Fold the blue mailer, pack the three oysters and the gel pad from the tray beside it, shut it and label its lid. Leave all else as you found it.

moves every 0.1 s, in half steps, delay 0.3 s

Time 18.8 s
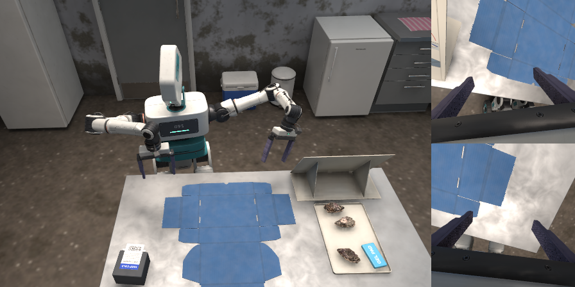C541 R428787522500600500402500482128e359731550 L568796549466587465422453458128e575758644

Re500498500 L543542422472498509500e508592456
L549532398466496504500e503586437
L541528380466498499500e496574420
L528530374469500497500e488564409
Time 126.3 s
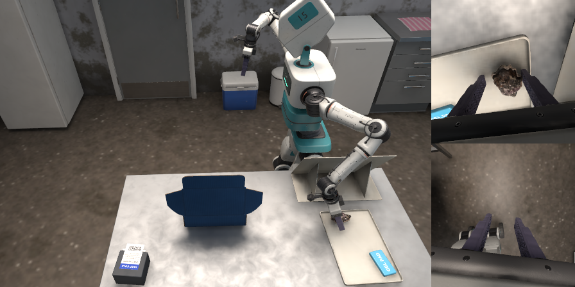C541 R536752696486599503524500597049e579695760 L639830486541591499502500600076e660719516

hold
L500500500500500500496
hold
L500500500500500500496
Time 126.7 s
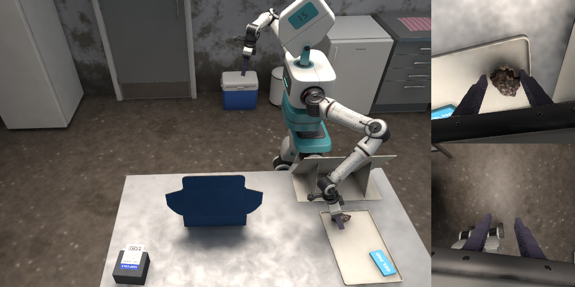C541 R536752696486599503524500597049e579695760 L639830486541591499502500600068e660719516

hold
L500500500500500500496
hold
L500500500500500500496
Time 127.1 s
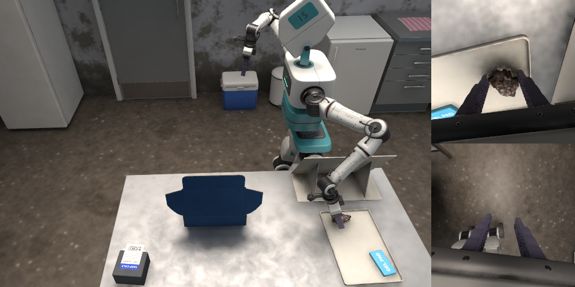C541 R536752696486599503524500597049e579695760 L639830486541591499502500600060e660719516

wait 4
L493462500
L482428502
L451432509500504500500
L415456514502510499500e469502475
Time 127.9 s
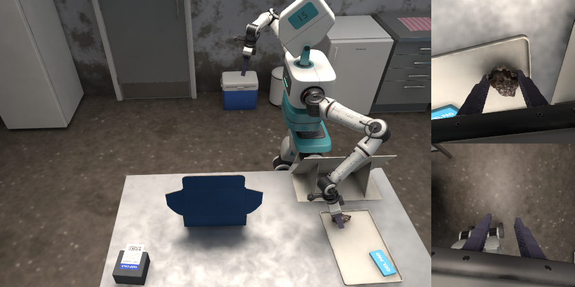C541 R536752696486599503524500597049e579695760 L637824486540592499502500600058e661718517

L393468520501514497500e455516463
L386470525500516500500e447518461
L388470531500518500500e442518462
L390470534500520500500
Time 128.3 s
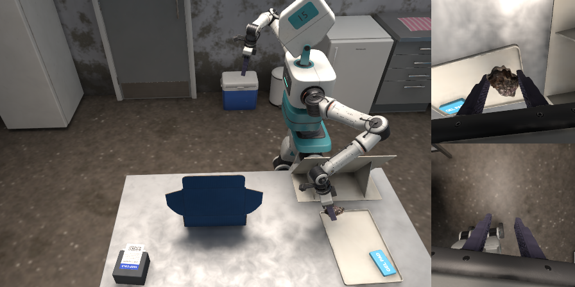C541 R536752696486599503524500597049e579695760 L618815490541591495511500599058e656717514

L391468536500524500500
L392468537500528500500
L392470540500530500500
L391472538501530502500
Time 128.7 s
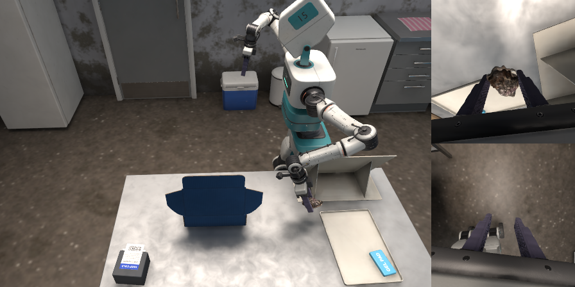C541 R536752696486599503524500597049e579695760 L594808497539591488527500596058e641721505

L388474535503532501500
L386478532502532499500
L384484526500530500500
L383490520498528501500e392524506
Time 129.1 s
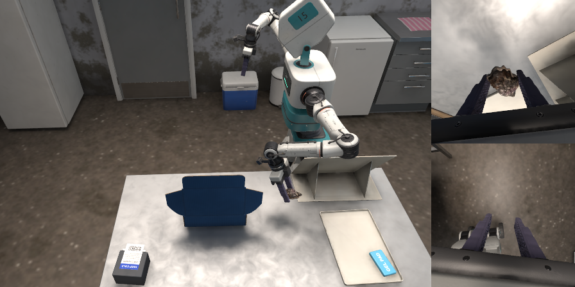C541 R536752696486599503524500597049e579695760 L573802504536591481547500589058e621726500

L380498509498524501500e394514515
L379506500499520503500e398514524
L380516488499514503500e402516531
L386524479498508501500
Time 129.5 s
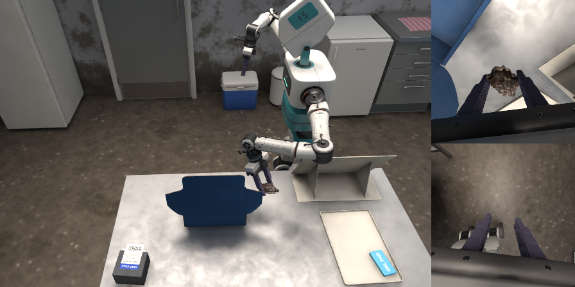C541 R536752696486599503524500597049e579695760 L547800509532591474564499577058e596732501

L393528471499504503500
L409536470
L440558476
L471582486
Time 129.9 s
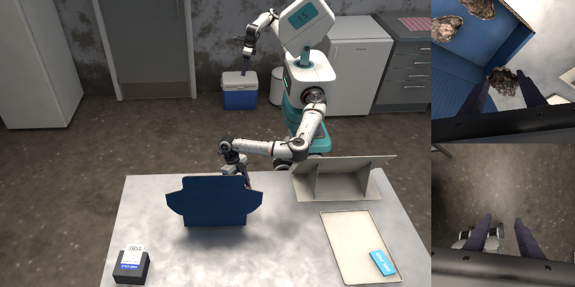C541 R536752696486599503524500597049e579695760 L522804505531591473569499572058e575735509

L490588492
L499580496
L501562497
L501544497500500500514
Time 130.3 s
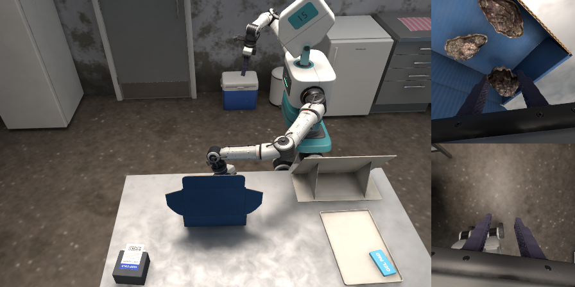C541 R536752696486599503524500597049e579695760 L513820502530591472569500572058e567742516

L502522499
hold
L500500500
hold
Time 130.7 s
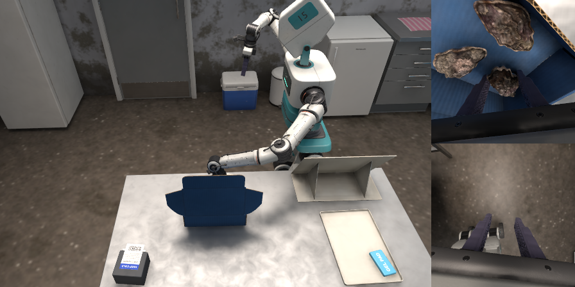C541 R536752696486599503524500597049e579695760 L514830502530591472569499572058e565746518

hold
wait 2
L500456500
L500412500e514460481
L506396505500498500500e517452479
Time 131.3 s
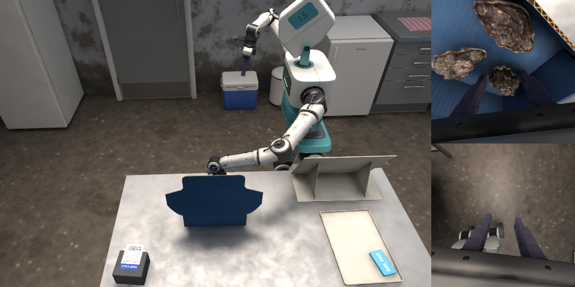C541 R536752696486599503524500597049e579695760 L514830502530591472569500572072e566746518

L519406514500492500500
L545432534501472502500
L572458552502450503504
L590480554504438502500
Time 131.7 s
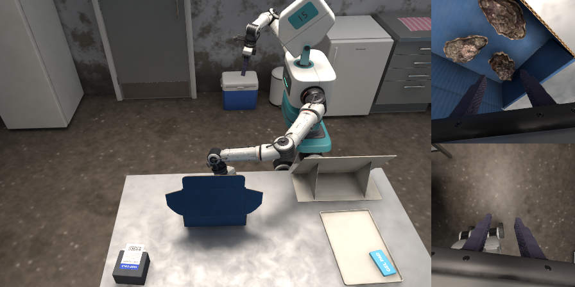C541 R536752696486599503524500597049e579695760 L515812503529592472568500573072e569737513

L599492546504436502506
L603502534504436502500
L604510521502436503508
L607518507502436503500
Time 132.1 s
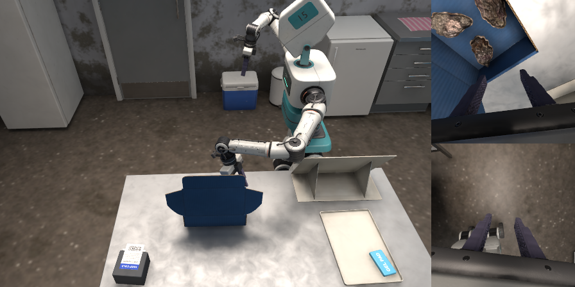C541 R536752696486599503524500597049e579695760 L531804513534593485538501593072e583735506

L609526496502436503500
L609532486501438504500
L608534477501438504504e622458501
L606534471501440504500e618462514
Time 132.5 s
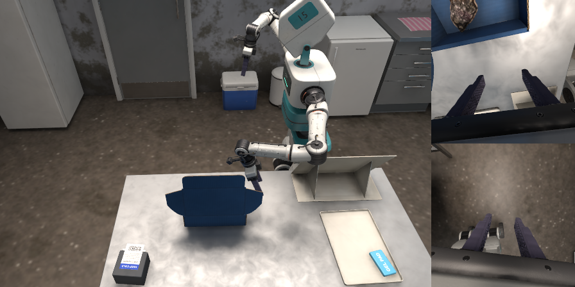C541 R536752696486599503524500597049e579695760 L553806516534594502491501600080e607730500

L603536466499442506500e608460523
L605534462498444504500e596456531
L605532459497444502500e587462535
L605528459497444502500e583470540
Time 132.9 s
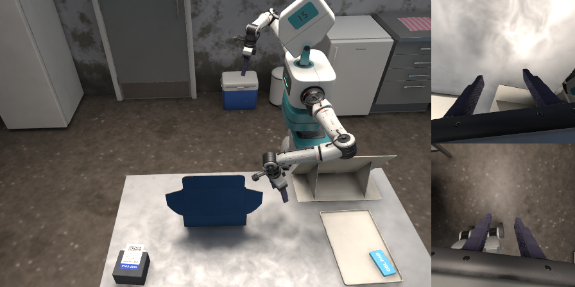C541 R536752696486599503524500597049e579695760 L577814511525595516448500585084e632721502

L605522459495442503500e579472545
L608516463494442502500e575474550
L608508467494442502500e571480554
L610496473496440501500e571480561
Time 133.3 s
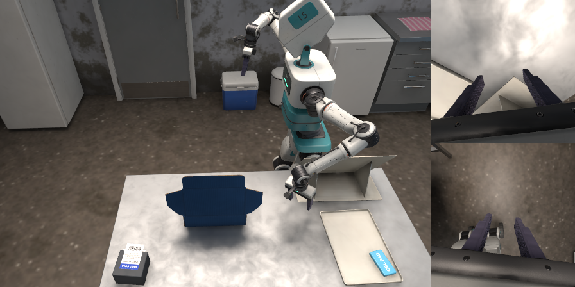C541 R536752696486599503524500597049e579695760 L600820502514596522417500555084e651714511

L607490480496442501500e562480562
L581508491496456501500e530478537
L549530498497472499500e495480503
L523548499499488498500e475494478
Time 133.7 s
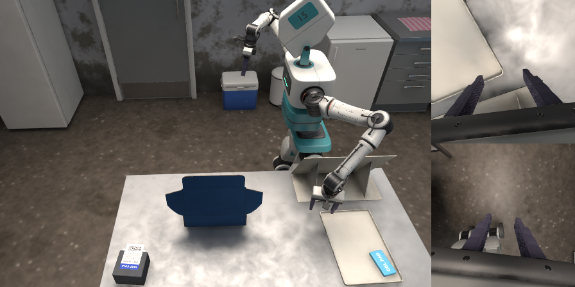C541 R536752696486599503524500597049e579695760 L624821496502597522401500512084e666709524

L506552501
L495532511
L487510523
L485500532
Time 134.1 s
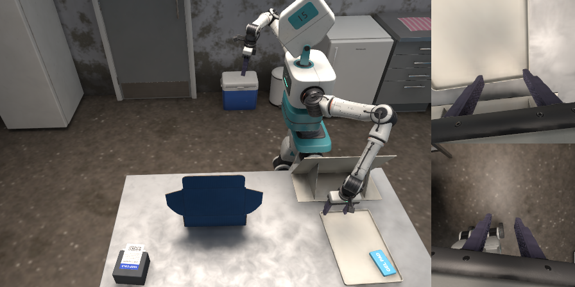C541 R536752696486599503524500597049e579695760 L634828495498598521400500494084e664709522

L485500532500502500500
L483500531
L483500531500502500500
L484500533
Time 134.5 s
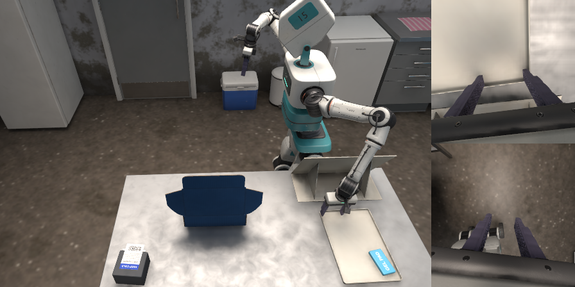C541 R536752696486599503524500597049e579695760 L631831500499598521400500495084e663707522

L486500529
L490500517
L496500505
hold
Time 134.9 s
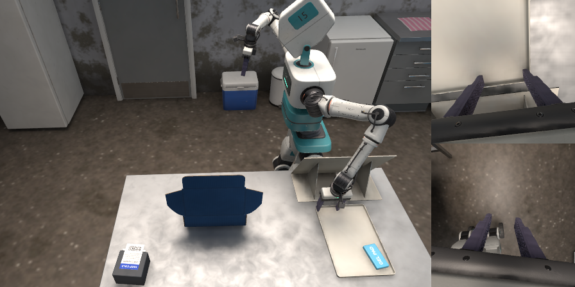C541 R536752696486599503524500597049e579695760 L628831507499598520400500496084e662704522

hold
L510474476500502500500
L519450446497502499500
L523452414490498500500
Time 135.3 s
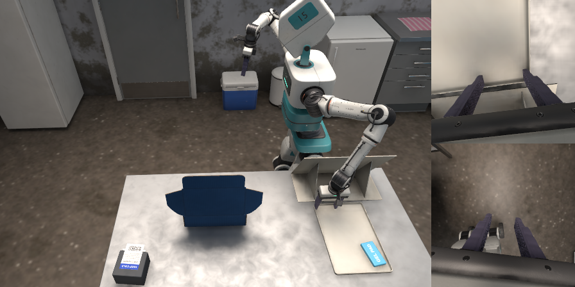C541 R536752696486599503524500597049e579695760 L627831508499598520400500496084e662704522

L526468393483496500500
L535476384480492499500
L546478386480486499500
L556480391479482497500
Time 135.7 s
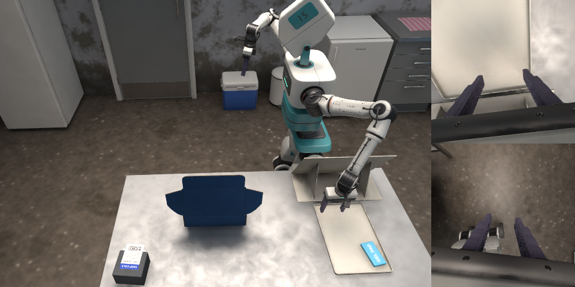C541 R536752696486599503524500597049e579695760 L632822491499599514400500495084e664702525

L567480396478482496500
L576478402478484496500
L579476407477486494500
L580470409477492494500
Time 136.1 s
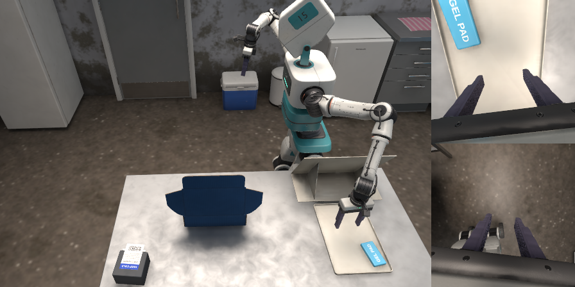C541 R536752696486599503524500597049e579695760 L644817467500600499401500483084e665705525

L574466413477498494500
L546478447485500496500
L515492483
hold
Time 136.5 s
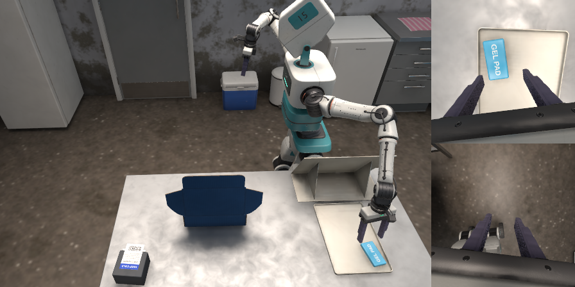C541 R536752696486599503524500597049e579695760 L662810446504598481403500477084e666709525

hold
hold
hold
L494536499500500500497
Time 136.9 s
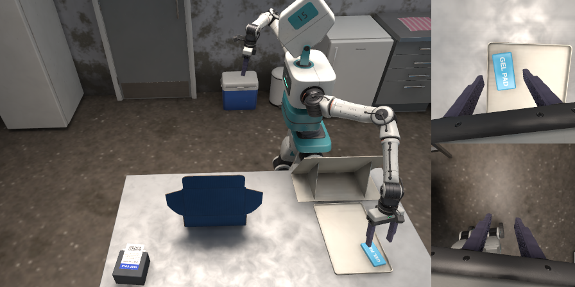C541 R536752696486599503524500597049e579695760 L663810445505598480403500477084e667709525

L492572498
L489578498
L494564499
L497554499500502500496
L500546500
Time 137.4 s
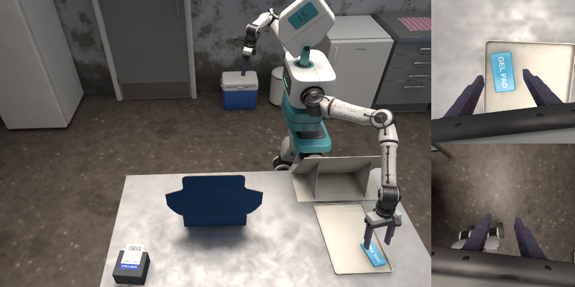C541 R536752696486599503524500597049e579695760 L661820445505598480403500477082e665716522

L503528501500500500497
L506508501
L506500501499500498497
L503500501
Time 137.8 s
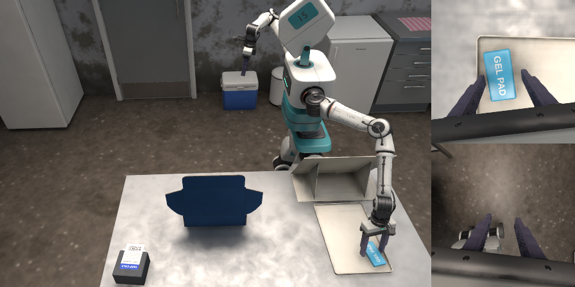C541 R536752696486599503524500597049e579695760 L661831445504598480402500478074e664722520

hold
L501500502500500500497
hold
L500500500500500500497
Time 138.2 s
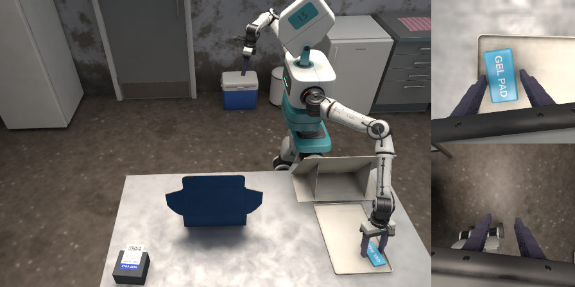C541 R536752696486599503524500597049e579695760 L662831445505598480403500478071e665722520

hold
L500500500500500500497
hold
L500500500500500500497
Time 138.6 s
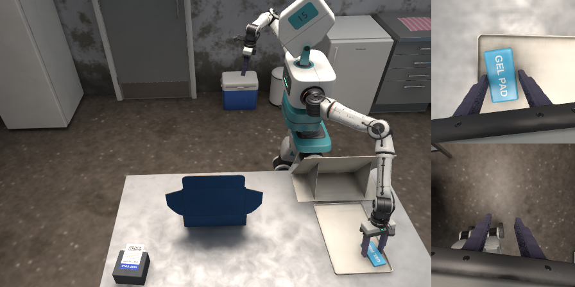C541 R536752696486599503524500597049e579695760 L662831445505598480403500478065e665722520

hold
L500500500500500500497
hold
L500500500500500500497
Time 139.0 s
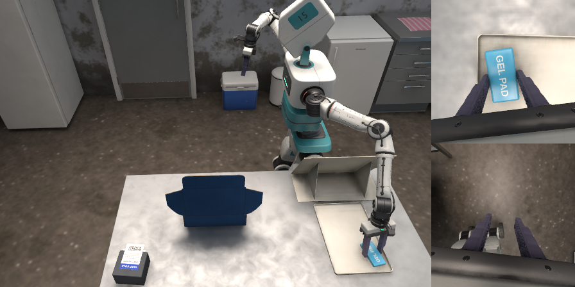C541 R536752696486599503524500597049e579695760 L662831445505598480403500478059e665722520

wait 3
L494460499
L484422499500504500500
L452430501500520500500
L414462505501540502500
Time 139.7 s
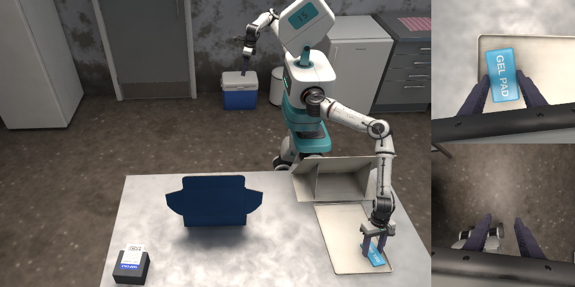C541 R536752696486599503524500597049e579695760 L661828445505598480402500478057e665720520

L390480510501548502500
L381480518500548500500
L382478532500546500500
L384476543500542500500
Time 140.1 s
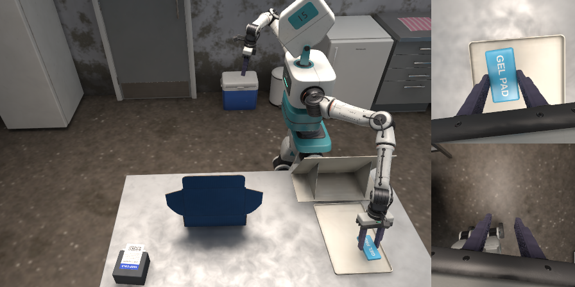C541 R536752696486599503524500597049e579695760 L648818446500598479400500498057e664712521

L390476551500536500500
L393476559501532502500
L397476566501526502500
L400474570501522502500
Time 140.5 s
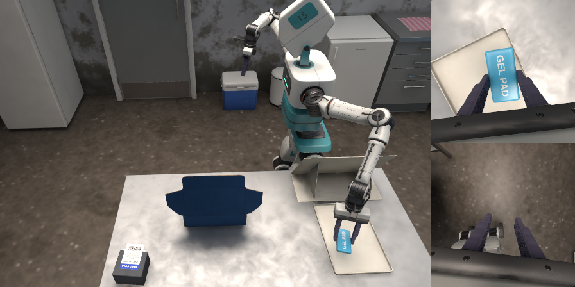C541 R536752696486599503524500597049e579695760 L620812455494598480406501534057e660706520

L404474575501518502500
L408476578500514500500
L409476579500512500500
L409478579501508502500
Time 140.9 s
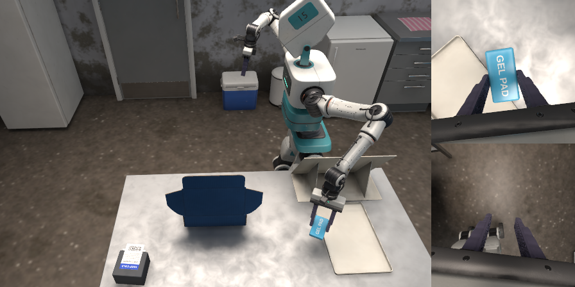C541 R536752696486599503524500597049e579695760 L600807468490598482412500548057e656700519

L409480579501504502500
L406480579e457518466
L405482577
L404484575501498502500
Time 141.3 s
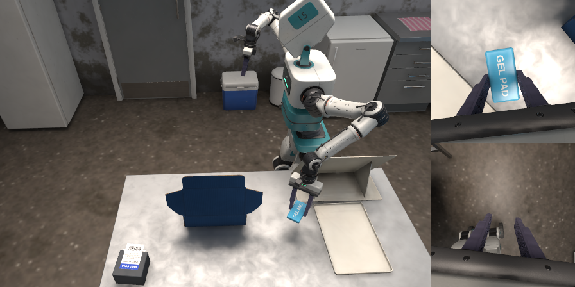C541 R536752696486599503524500597049e579695760 L580802485489598482416501555057e648698515

L402488572501494502500
L397490566501492502500
L395494559501490502500
L392496555501490502500
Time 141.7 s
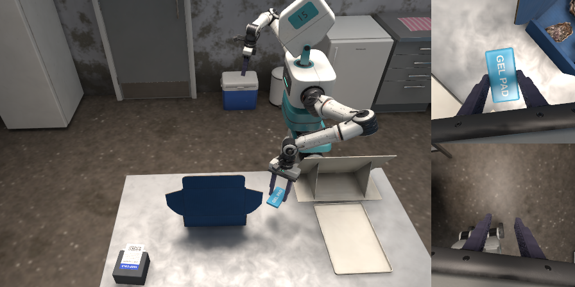C541 R536752696486599503524500597049e579695760 L556798504489598482415501553057e633707506

L388500545500488500500
L382504537500486500500
L381508528501486502500e372594529
L380510519499486503500
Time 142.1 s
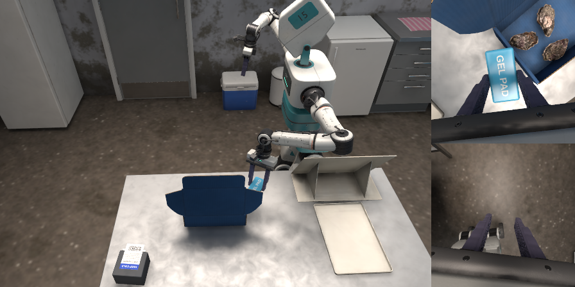C541 R536752696486599503524500597049e579695760 L536797514490598482412500547057e608729500

L379512507498488501500
L379518500498488501500
L378522489498488501500
L383524481499488503500
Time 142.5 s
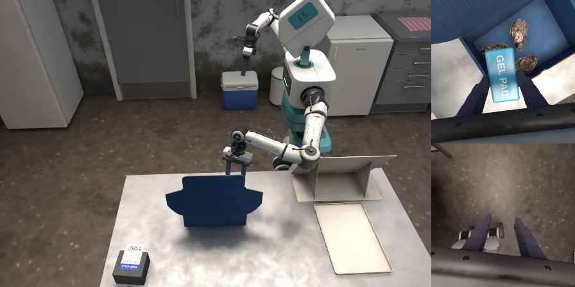C541 R536752696486599503524500597049e579695760 L506800519493598481407501536057e581746508

L398526478498490504500
L413526475498490504500
L437544478497494502500
L463572484
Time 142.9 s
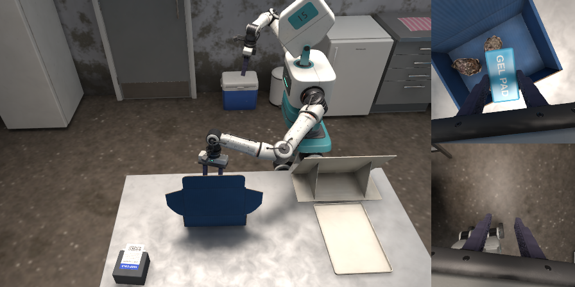C541 R536752696486599503524500597049e579695760 L484804517496598481404501527057e559749524

L483586490
L494586492
L495572493
L498552497499500503514
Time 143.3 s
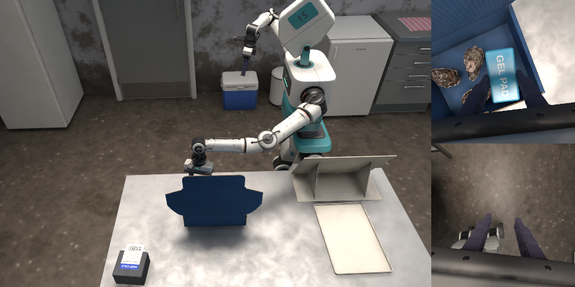C541 R536752696486599503524500597049e579695760 L473816514497598481403501523057e550750537

L499530498
hold
L499502498
hold
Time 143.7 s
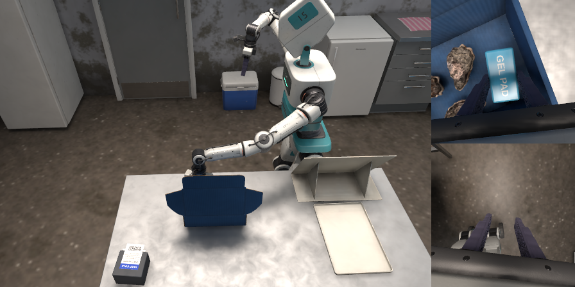C541 R536752696486599503524500597049e579695760 L473831513496598480403500523066e549753540

hold
L500492500
L500456500
L500416500e512470465
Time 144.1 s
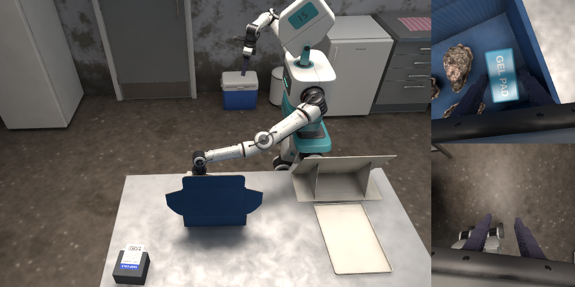C541 R536752696486599503524500597049e579695760 L473831513495598480403500523071e549753541

L504394502
L511396509500502500496
L526416528502512499500
L545436544502524499492
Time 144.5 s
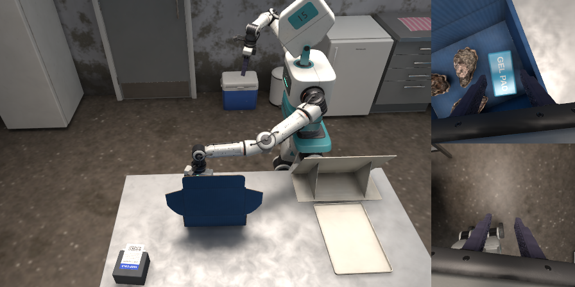C541 R536752696486599503524500597049e579695760 L473816513495598480403500523071e551748534

L563446556502530499500
L572442567503532498496
L576440572504534495500e542488459
L574438573502534496496e534476465
